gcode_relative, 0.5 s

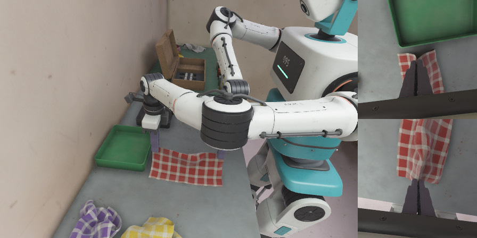R 294 89 99, 0 0 -100, 4 -100 0, 3. L 535 91 99, 0 0 -100, -2 -100 0, 3. Base. Camera 408 623 624, 7 -81 -58, -99 -12 4

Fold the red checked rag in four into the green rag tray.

T1 G91 G1 X-7.1 Y19.1 Z53.1 A0.0 B0.3 C-1.7 S0.0
T2 G91 G1 X-1.4 Y18.2 Z53.4 A0.3 B-0.2 C1.1 S0.0
